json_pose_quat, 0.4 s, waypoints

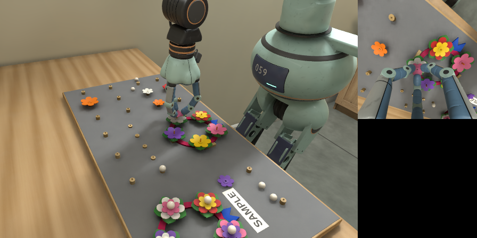R 436 48 59, 1 0 -100, -3 100 0, 15, tips 0 -13 146, 14 8 146, -15 8 146. Base. Camera 752 558 437, -44 -70 -56, -86 50 5
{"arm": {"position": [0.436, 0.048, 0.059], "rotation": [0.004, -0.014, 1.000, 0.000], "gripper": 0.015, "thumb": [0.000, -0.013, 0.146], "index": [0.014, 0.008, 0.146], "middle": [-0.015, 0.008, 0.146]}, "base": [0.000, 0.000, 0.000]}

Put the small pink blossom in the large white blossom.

{"arm": {"position": [0.436, 0.048, 0.052], "gripper": 0.000, "thumb": [0.000, -0.012, 0.145], "index": [0.011, 0.006, 0.144], "middle": [-0.012, 0.007, 0.145]}}
